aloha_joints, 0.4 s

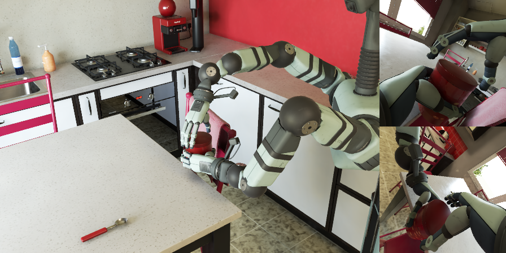R joints 126 -13 58 49 27 -48 -60, 547 172 1190, -1 1 -100, 34 94 1, 81, tips 13 -17 100, 18 97 100, 3 96 102, -11 96 99. L joints 134 30 -9 114 -63 19 12, 555 165 1139, 27 -95 -17, -96 -27 -1, 75, tips 13 9 103, 17 -79 105, 3 -78 106, -11 -80 103. Torso joints 788. Camera 355 1178 1758, 19 -87 -46, -98 -19 -4
[2.343, 0.523, -0.157, 1.982, -1.097, 0.324, 0.202, 0.93, 0.013, 0.009, 0.103, 0.017, -0.079, 0.105, 0.003, -0.078, 0.106, -0.011, -0.080, 0.103, 2.201, -0.231, 1.010, 0.852, 0.470, -0.834, -1.039, 1.00, 0.013, -0.017, 0.100, 0.018, 0.097, 0.100, 0.003, 0.096, 0.102, -0.011, 0.096, 0.099, 0.788]

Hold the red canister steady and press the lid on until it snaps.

[2.347, 0.523, -0.160, 1.983, -1.097, 0.321, 0.203, 0.74, 0.013, -0.005, 0.105, 0.017, -0.066, 0.106, 0.003, -0.072, 0.106, -0.010, -0.075, 0.104, 2.233, -0.233, 1.005, 0.824, 0.472, -0.884, -1.031, 1.00, 0.013, -0.017, 0.099, 0.018, 0.095, 0.101, 0.003, 0.096, 0.102, -0.011, 0.096, 0.099, 0.788]
